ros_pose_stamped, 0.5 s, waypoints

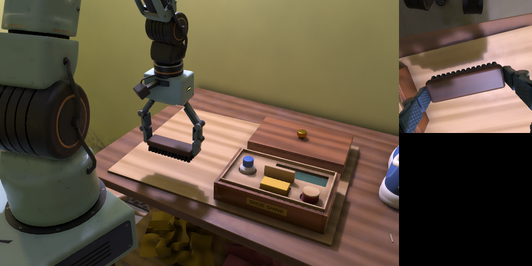R 370 113 100, 0 0 -100, -32 95 0, 119. Base. Camera -156 -484 592, 62 60 -50, 69 -72 0
pose: {position: {x: 0.3698, y: 0.1130, z: 0.1003}, orientation: {x: -0.160, y: 0.987, z: 0.001, w: 0.001}}
gripper: {position: 0.1192}
base: {forward: 0.0000, left: 0.0000, turn_left: 0.000}

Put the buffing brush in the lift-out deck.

pose: {position: {x: 0.4750, y: -0.0549, z: 0.1495}, orientation: {x: -0.153, y: 0.988, z: 0.000, w: -0.002}}
gripper: {position: 0.1094}
